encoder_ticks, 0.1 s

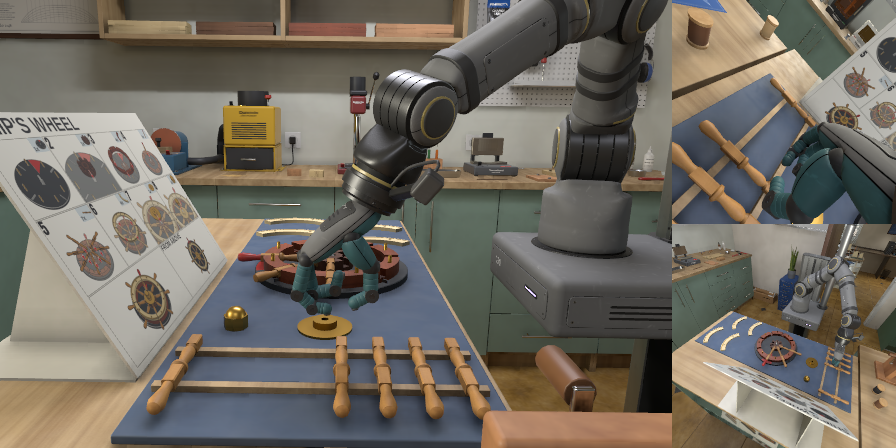R joints -73 39 -40 92 11 37 37, 449 323 69, -20 0 -98, 98 1 -20, 8, tips 15 25 90, 15 54 91, 5 36 62. Torso joints 579. Base. Camera 450 808 268, 1 -98 -21, -100 -2 1
1212,2495,1595,3090,2170,2471,2469,8,15,25,90,15,54,91,5,36,62,579,0,0,2048

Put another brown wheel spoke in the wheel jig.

1224,2550,1621,3058,2188,2454,2483,8,15,25,90,15,54,91,5,36,63,579,0,0,2048
